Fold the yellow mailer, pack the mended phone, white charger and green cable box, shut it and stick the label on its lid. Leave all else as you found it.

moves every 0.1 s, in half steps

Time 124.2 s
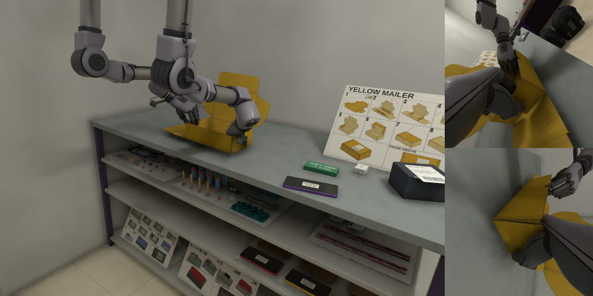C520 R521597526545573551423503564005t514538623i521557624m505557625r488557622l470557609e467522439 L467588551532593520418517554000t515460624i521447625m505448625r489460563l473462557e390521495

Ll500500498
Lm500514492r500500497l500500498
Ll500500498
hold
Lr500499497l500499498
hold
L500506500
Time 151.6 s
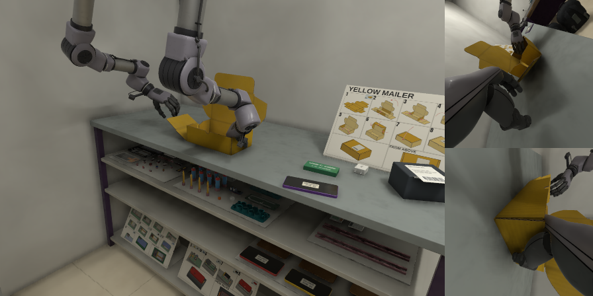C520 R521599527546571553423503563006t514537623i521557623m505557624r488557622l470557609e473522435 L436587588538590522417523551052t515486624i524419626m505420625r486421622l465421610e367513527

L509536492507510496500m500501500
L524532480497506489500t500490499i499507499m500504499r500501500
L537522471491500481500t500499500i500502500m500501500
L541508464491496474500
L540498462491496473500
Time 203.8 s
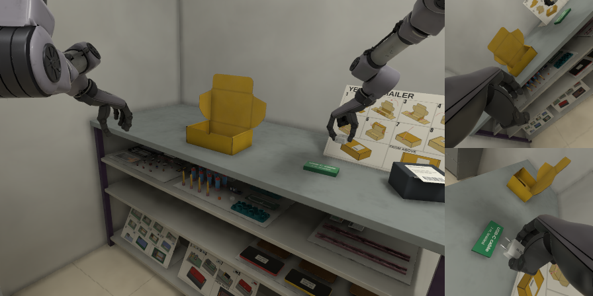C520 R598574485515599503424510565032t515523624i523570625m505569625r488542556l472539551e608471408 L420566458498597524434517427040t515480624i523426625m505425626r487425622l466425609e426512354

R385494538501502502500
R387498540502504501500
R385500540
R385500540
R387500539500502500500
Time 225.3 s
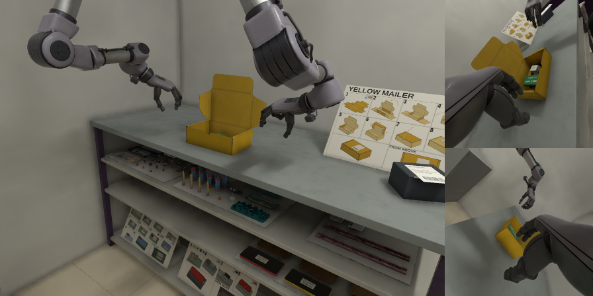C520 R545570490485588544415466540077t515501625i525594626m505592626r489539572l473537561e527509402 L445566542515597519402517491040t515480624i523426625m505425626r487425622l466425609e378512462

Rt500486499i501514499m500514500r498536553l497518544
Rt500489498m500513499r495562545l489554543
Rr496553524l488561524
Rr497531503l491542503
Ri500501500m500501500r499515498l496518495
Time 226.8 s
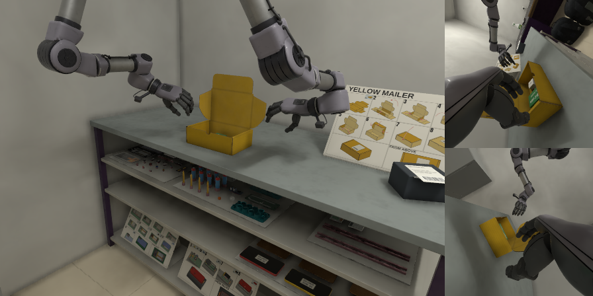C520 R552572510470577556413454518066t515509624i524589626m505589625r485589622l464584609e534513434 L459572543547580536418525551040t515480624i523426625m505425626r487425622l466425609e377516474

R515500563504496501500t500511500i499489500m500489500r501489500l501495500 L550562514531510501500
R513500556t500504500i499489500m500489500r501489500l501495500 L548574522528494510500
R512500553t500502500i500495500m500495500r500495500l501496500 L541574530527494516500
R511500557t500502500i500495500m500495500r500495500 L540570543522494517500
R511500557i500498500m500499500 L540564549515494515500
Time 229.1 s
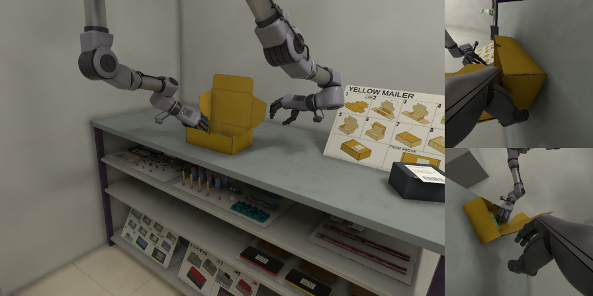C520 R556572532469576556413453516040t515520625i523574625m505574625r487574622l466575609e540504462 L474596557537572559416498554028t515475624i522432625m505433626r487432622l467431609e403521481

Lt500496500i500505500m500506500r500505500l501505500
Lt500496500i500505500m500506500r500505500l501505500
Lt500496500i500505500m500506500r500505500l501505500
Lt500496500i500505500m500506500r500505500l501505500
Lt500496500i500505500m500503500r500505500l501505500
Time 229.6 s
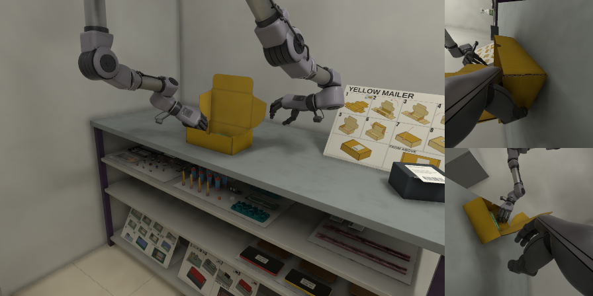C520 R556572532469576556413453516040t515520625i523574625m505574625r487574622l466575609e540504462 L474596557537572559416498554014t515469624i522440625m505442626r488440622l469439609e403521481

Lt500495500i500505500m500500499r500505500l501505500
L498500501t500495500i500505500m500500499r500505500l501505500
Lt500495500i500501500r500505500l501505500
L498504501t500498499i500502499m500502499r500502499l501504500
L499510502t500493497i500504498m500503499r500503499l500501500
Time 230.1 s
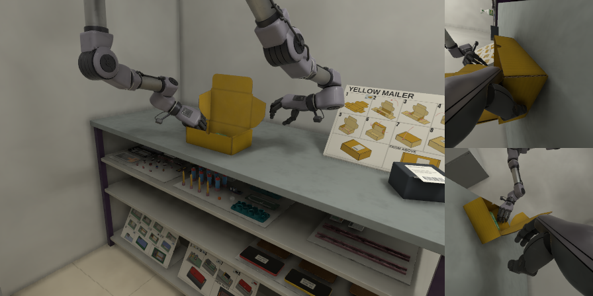C520 R556572532469576556413453516040t515520625i523574625m505574625r487574622l466575609e540504462 L474596557537572559416498554008t515466625i521443626m505442625r488444623l470445610e402521481

L499514502t501489496i499507498m500504499r500503499l500502499
L498516499t502488496r500502499l500502499
L498516499i500505498r500503499
L498518499l500501500
L498518499t504489497r500502499
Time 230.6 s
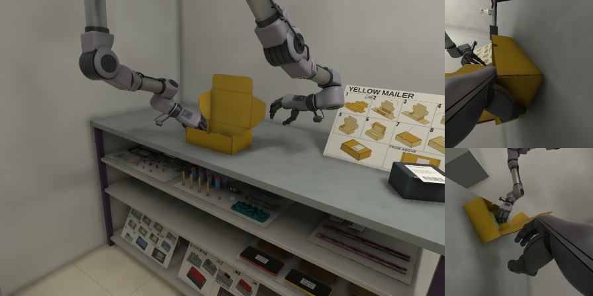C520 R556572532469576556413453516040t515520625i523574625m505574625r487574622l466575609e540504462 L474598557537571559416498554005t513465624i521445625m505444625r488445622l470445609e403522483

L496518499l499501500
L496518499
L496518499t503489497l500502499
L496520499
L496522499
Lr500501500l500501500
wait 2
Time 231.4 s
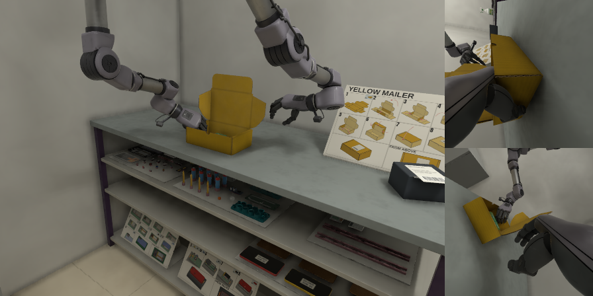C520 R556572532469576556413453516040t515520625i523574625m505574625r487574622l466575609e540504462 L475599557537572559416499554005t513465624i521446624m505444625r488444622l470445609e403522483

hold
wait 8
R477500491
R454500485
R444502476
R449500475
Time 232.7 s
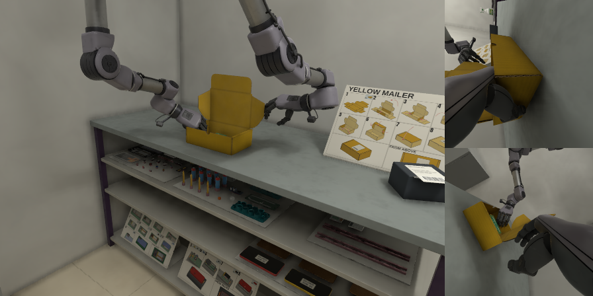C520 R549572529469577556413453516039t515520625i523574625m505573625r487574622l466575609e533511452 L475599557537572559416499554005t513465624i521446624m505445625r488444622l470445609e403522483

R449500473
R445502474
R444502476
R445502482m500502501
R445500495
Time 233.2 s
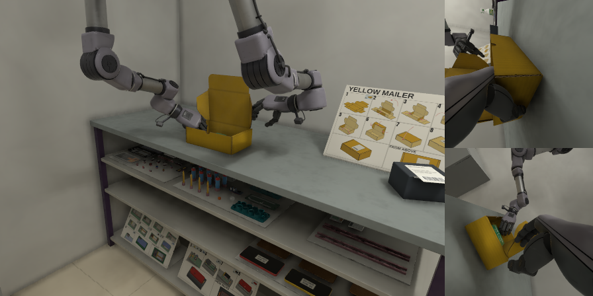C520 R536572522469576556413453516039t515520625i523574625m505572625r487574622l466575609e523518439 L475599557537572559416499554005t513465624i521446624m505445625r488445622l470445609e403522483

R446500507m500503501
R448500514m500504500
R449502517
R451502519m500504500
R453500526m500501500r500502500
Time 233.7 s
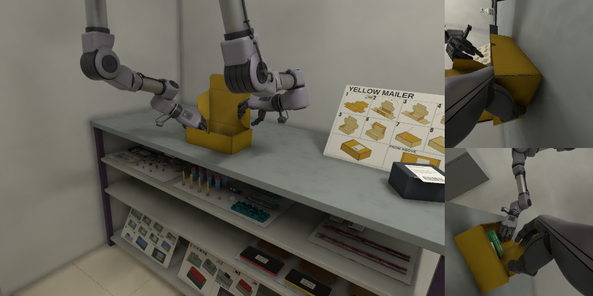C520 R523572525469576557413453516040t515520625i523574625m505576625r487573622l467572609e512521438 L475599557537572559416499554005t513466624i521446624m505445625r488445622l470445609e403522483

R460500537m500499500
R471500535m500498500l499504500
R484496491l499504500
R489488443498502499500l499504500
R495472424497506503500
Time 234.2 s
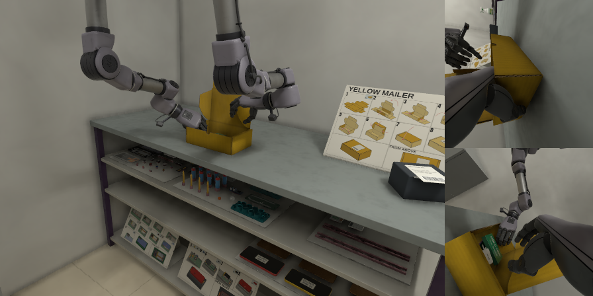C520 R516570525469577556413453517040t515520625i523574625m505574625r487574622l466575609e506522436 L475599557536572559416498554005t513466624i521446624m505445625r488445622l470445609e403522483

R495452436495510509500
R497434453494516513500l500499500
R497428466492518512500 L495522496
R499452481495512509500l500498500
R498482493
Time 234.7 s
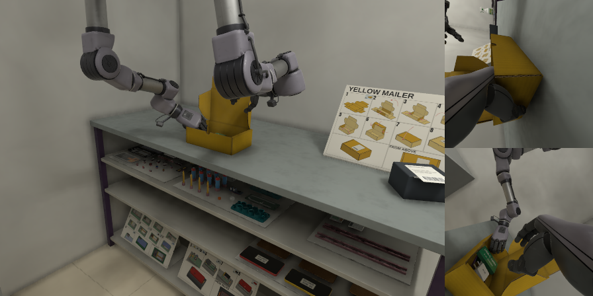C520 R516556514470577556420448529040t515520625i523574625m505574625r487574622l466576609e507520416 L475599557536572559416498554005t513466624i521446624m505445625r488445622l470445609e403522483

hold
hold
hold
hold
R501502498
hold
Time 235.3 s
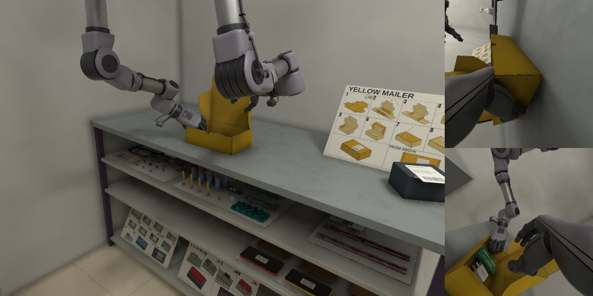C520 R516555514470577556421447529040t515520625i523574625m505574625r487574622l466575609e507520416 L475599557536572559416498554005t513466624i521446624m505445625r488445622l470445609e403522483

hold
R499500498
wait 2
R531470523490498514500t500504500i500496500m500496500r500496500l501496500
R565438548480496527500t500506500i500495500m500495500r500495500l501495500
R582422561476494533500i500495500m500495500r500495500l501495500
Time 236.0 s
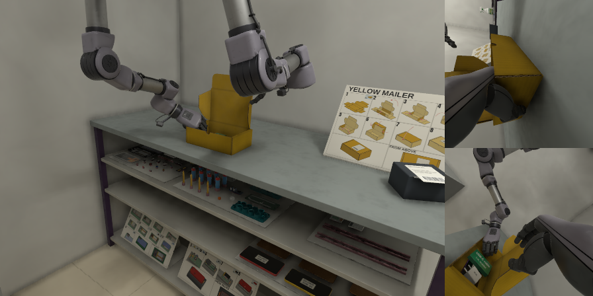C520 R524547520459577548427440533032t515524625i523570625m505570625r487571622l467571609e516519423 L475599557536572559416498554005t513465624i521446624m505445625r488444622l470445609e403522483

R574430561474494534500t500505500i500495500m500495500r500494500l501495500
R564440574476494533500t500505500i500495500m500495500r500494500l501495500
R549454589479492529500t500505500i500495500m500495500r500494500l501495500
R517474601485492523500t500505500i500495500m500495500r501494500l501495500
R481494603489494518500t500505500i500495500m500495500r501494500l501496500
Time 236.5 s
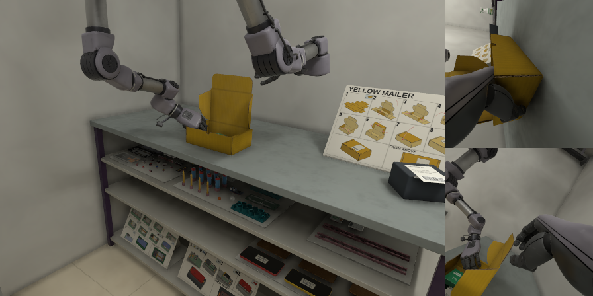C520 R535534543436571530442430541017t515531625i522563625m505563625r488562622l468564609e531511456 L475599557536572559416498554005t513466624i521446624m505445625r488445622l470445609e403522483

R437514582t500505500i499495500m500495500r501494500l501496500
R412522552498500501500t499505500i499495500m500495500r501494500l501496500
R423520507501504498500t500506500i499494500m500495500r501494500l501496500
R453510474505508495500t500506500i499494500m500495500r501494500l501496500
R469506456506508493500t500506500i499494500m500494500l501495500
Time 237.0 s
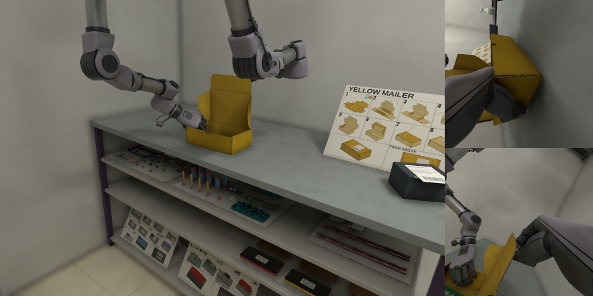C520 R519538548436570532443429543002t515539625i521555626m505555626r489553622l470558609e519515463 L475599557536572559416498554005t513466624i521446624m505445625r488444622l470445609e403522483

R469506456507508496500t500505500i499494500m500494500l501495500
R469506456507508496500t500506498i500496498m500498499l501495500
R468506453505508495500t501511496i499493497m500498498
R469506456505508495500t501513495i499492497m500497498
R469506456508510494500t501507498i500495499m500498500
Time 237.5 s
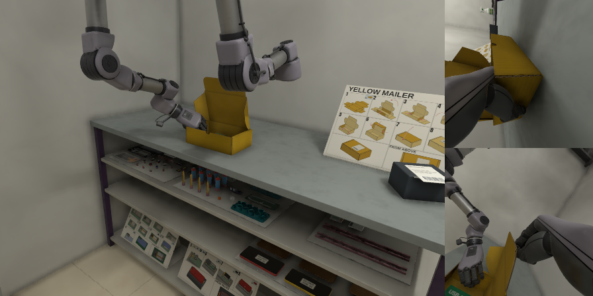C520 R512539538442571540443430543000t515544624i521553626m505552625r489551622l471552609e509521446 L475599557536572559416499554005t513465624i521446624m505445625r488444622l470445609e403522483

R470510460513514491500t501504499i500496499m500499500
R473512463518520488500
R476516468520524487500
R477518471518524487500t501507498i500495498m500499499
R478522475518524487500t502513496i499492497m500497499
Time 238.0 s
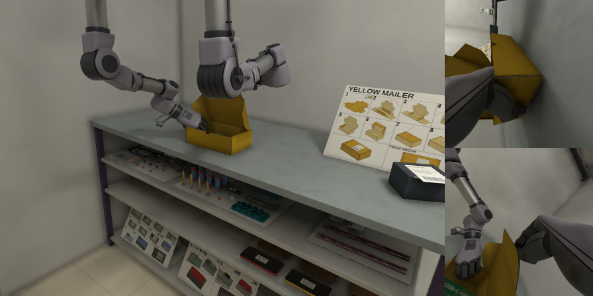C520 R506541530459569560443429542000t514543624i521552626m505552625r489551622l471552609e497523427 L475599557537572559416499554005t513465624i521446624m505445625r488444622l470445609e403522483

R477528477521524485500t503515494i499491496m500496498
R479532477521526485500r500496500l501496500
R481532480519526485500
R484534485519526485500i499491497
R485538487519526485500
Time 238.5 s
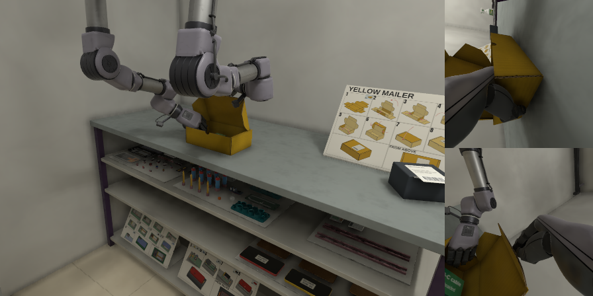C520 R503548526487558580443429542000t513546623i521553626m505553626r489548622l472548609e483520414 L475599557537572559416499554005t513466624i521446624m505445625r488444622l470445609e403522483

R488540490521528485500r500503499l499504500
R489540495521528485500m500495498l499504500
R492544500521528483500t504511496r500503500
R498546506519526483500
R506544516519524485500
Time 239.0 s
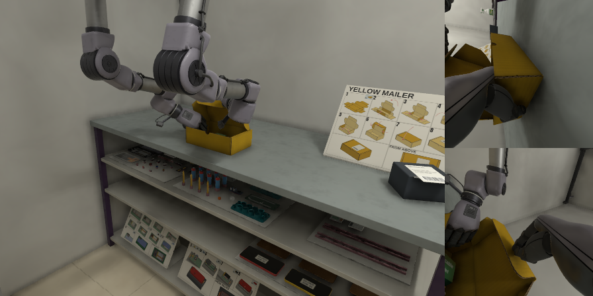C520 R503557527516541590443429542000t513547623i521553626m505553626r489551622l471552609e475518410 L475599557537572559416499554005t513465624i521446624m505445625r488444622l470445609e403522483

R513538527518524487500
R521528535513518489500t503507498i499492497m500496498
R526518541509514492500t502500500i500496499m500498499
R519508528i500497499
Rt501500499
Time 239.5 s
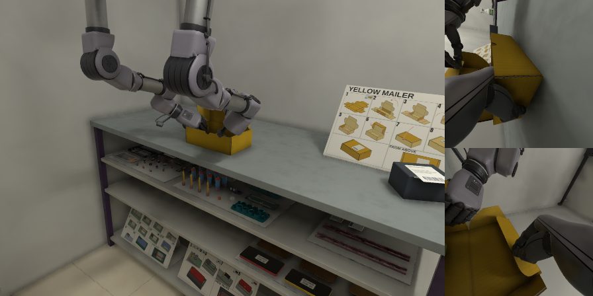C520 R508561535530530590443429542000t514545624i521553626m505553626r489551622l471552609e479521419 L475599557537572559416499554005t513465624i521446624m505445625r488444622l470445609e403522483

R500504500500500500500
Rt501502499
hold
R499500498i500498499 Lt502491497i500503499m500501499
R495500488t501494501i500505501m500506501r499507501l499507501 L494516498t501497499i500501500m500501500r500501500l500501500
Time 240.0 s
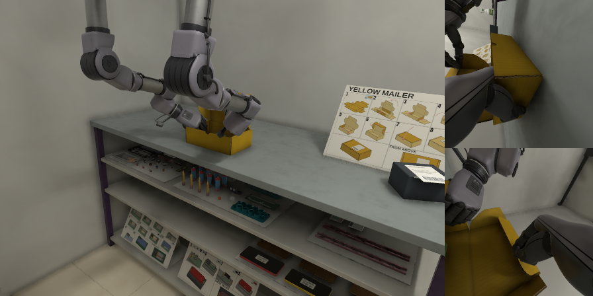C520 R508562535530530590443429542000t514544623i521553626m505553625r489551622l471552609e479521419 L475599557537572559416499554005t513466624i521446624m505445625r488444622l470445609e403522483

R493502481t500479502i502516502m500513501r498519501l496517502 L496510499t500501500i500499500m500499500r500499500l500499500
R490502476t500470501i502524501m500524501r498523500l494526500 L496504499
R492500477t500474500i502523499m500521500r498522499 L496498499t500501500i500499500m500499500r500499500l500499500
R492500477m500515498 L498492499t500501500i500499500m500499500r500499500l500499500
R496502472498500499500t501495499m500512497r499507499l499505499 L497482497501502498500t500503500i500497500m500497500r500497500l499497500
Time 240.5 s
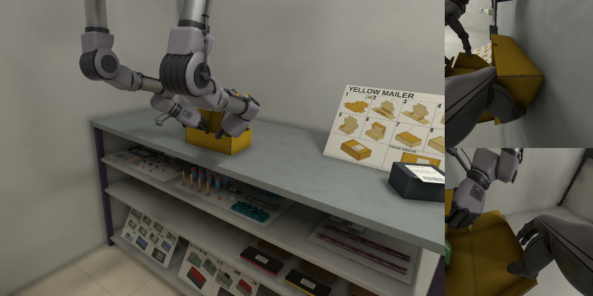C520 R506561528530530590443429543052t514513624i523580626m505580625r486579622l465579610e478519414 L474598557537572559416498555010t513468624i521444624m505443625r488443622l470444610e403522483

R512502449480494503500m500509498r500503500 L479458477496504493500t501506500i501491500m500492500r499491500l499495500
R532502424463490506500i500500499 L461436456489506488500t502509500i501488501m500489500r499491499l498490500
R547500416452488513500m500501500 L451422446477504485500t502510500i501487501m500487500r499490499l497485500
R556498427451490519500m500496501 L447418460466498486500t501511500i501488501m500488500r499489500
R565496454451496527500m500494501 L446430493453488497500t500511500i501488500m500488500r499487500l497488500
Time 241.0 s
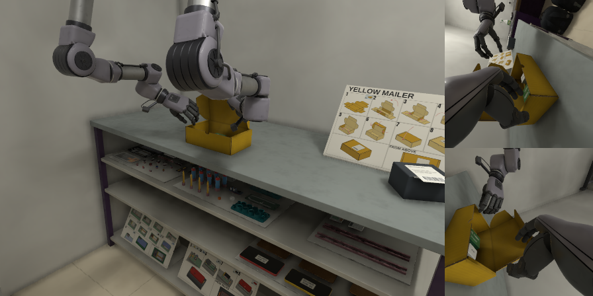C520 R517563509517563576446442561055t515513624i523580625m505585624r486581622l465581609e485514396 L463580546544578544417517553039t515481624i523427626m505426625r487428621l467427610e388519474

R575498471450500536500 L444442521443480509500t500508500i501491500r499489500l498490500
R579498487452502538500 L447456541441476518500m500495500
R577498493451502540500 L453466549440474522500
R573500498452502543500 L466470555440474520500
R569500507456502544500 L485472560441476517500
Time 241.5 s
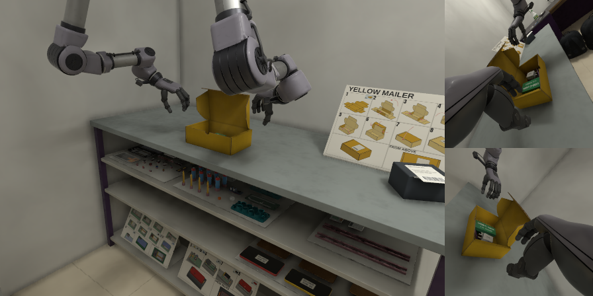C520 R535563505487591540464458584053t515513624i524580625m505581625r486581622l465581609e507514399 L450570556525597502405524521052t515487624i523420625m505420625r486419621l465419610e373518494

R560496532462504547500 L516474569437476509500
R548494557466508553500 L546476580435474502500
R533492580474510555500 L563476585437472496500
R525490588478510556500 L568478582439472495500
R522490591480512557500 L569480580439474495500
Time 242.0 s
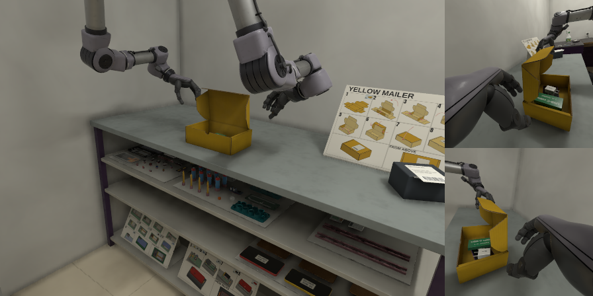C520 R544561522445581518489472595053t515513624i524580625m505581625r486581622l465581609e522518428 L464563575531583453405526482052t515487624i523420625m505420625r486419621l465419610e385518523

R520492589481512553500 L567480577441476496500
R513494556486508534500 L542486549463484498500
R503498518 L513496514
L496506493500498500500
L499504498
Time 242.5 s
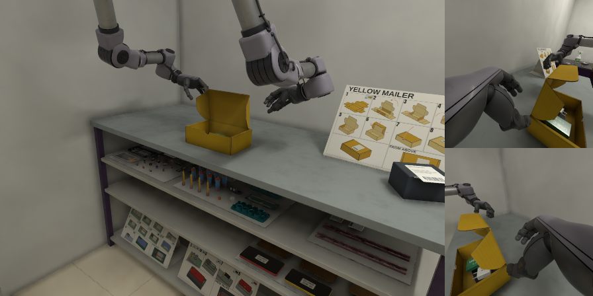C520 R545560532430570514498478598053t515513624i524580625m505581625r486581622l465581609e527516444 L471560583538570439408522468052t515487624i524420625m505420625r486419621l465419610e396515536

hold
hold
hold
hold
L501500498
hold
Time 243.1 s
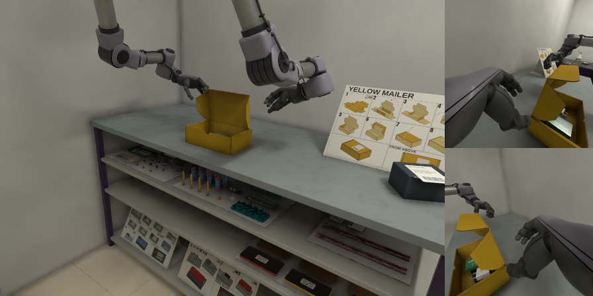C520 R545560532430570515498478598053t515513624i524580625m505581625r486581622l465581609e527516444 L471560583538570440408522468052t515487624i524420625m505420625r486419621l465419610e396515536

hold
hold
R479500502508500494500 L509498482508500494500
R457500504515500490500 L518496466513500489500
R448502502516502488500 L521500454516500488500
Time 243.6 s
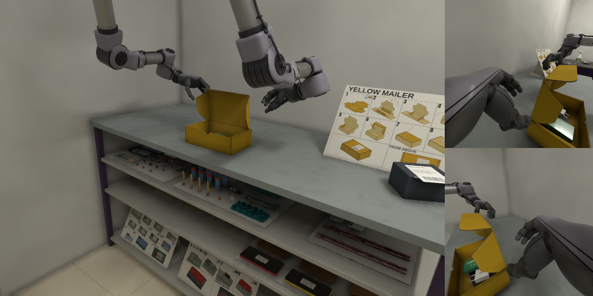C520 R541560532433572518497473596053t515513624i524580625m505581625r486581622l465581609e523517442 L473560580540572443409527470052t515487624i524420625m505420625r486419621l465419610e395517532

R450500507515502490500 L523500457513500489500
R452500507510500495500 L522500459508502494500
R450502509 L522500459503502497500
R451504505 L518502457
R453504505 L518504457
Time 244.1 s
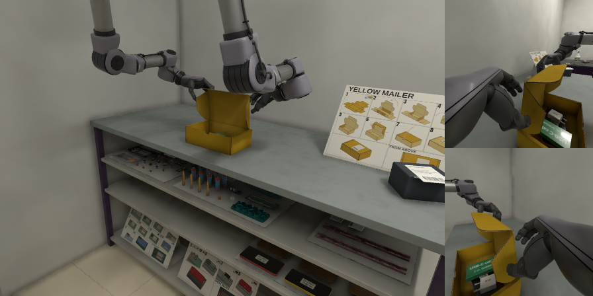C520 R529560534437573524497466594053t515513624i524580625m505581625r486581622l465581609e511521438 L479560570544573448410534472052t515487624i524420625m505420625r486419621l465419610e396521520

R454504510500500500500 L522504459
R457502513502500499500 L525502463502500499500
R465506500513500491500t500501500 L511504468511500491500
R473512480525500484500t501502500 L488512468522500481500t501498500
R476518468530498482500t501502501 L476518468527502477500
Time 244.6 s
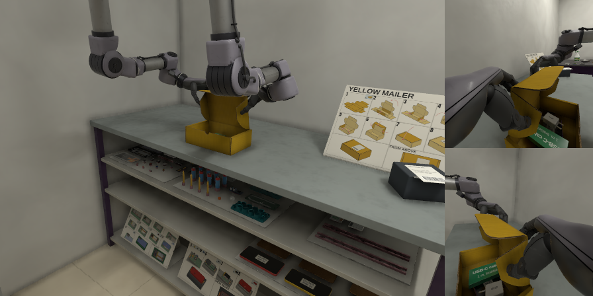C520 R518562534441575531494457590054t515512624i524580625m505581625r486581622l465581609e501523435 L483561559549575455413542476054t514488624i524419625m505420625r486419621l465419610e396522510

R478520469530498482500t501502501 L477520471528502475500
R480522474532496482500 L480522474526502474500t501498500i500501500
R479526471532496482500i500499501 L479526471526504474500
R480530474532494482500 L480530474526506476500i500502500
R482532476532492482500t500501500 L482532476526508476500
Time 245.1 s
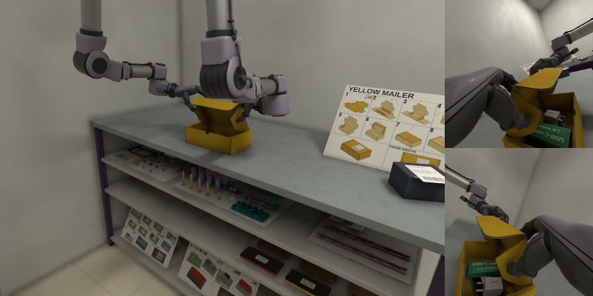C520 R513568527452571551482435574053t515513625i524581626m505581625r486581622l465581609e499522425 L478568553564571472425565492052t515487624i524419625m505420625r486419621l465419610e387522505

R484534477532492482500i500498500 L483532479526508474500
R487532480529492485500 L485532481524508476500
R493520488519494491500t500501499 L491520487515506485500
Ri500497499
Lt500499501i500502500
